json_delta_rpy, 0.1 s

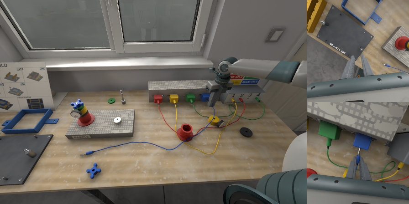R 542 -561 54, 0 0 -100, -13 -99 0, 12. L 560 430 211, 0 0 -100, 45 -89 0, 24. Base. Camera 134 -28 594, 69 -25 -68, -34 -94 0

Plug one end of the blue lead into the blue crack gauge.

{"right": {"position": {"x": 2.4, "y": 1.2, "z": -0.1}, "rotation": {"roll": 0.1, "pitch": 0.2, "yaw": -2.0}, "grip": 0.00}}
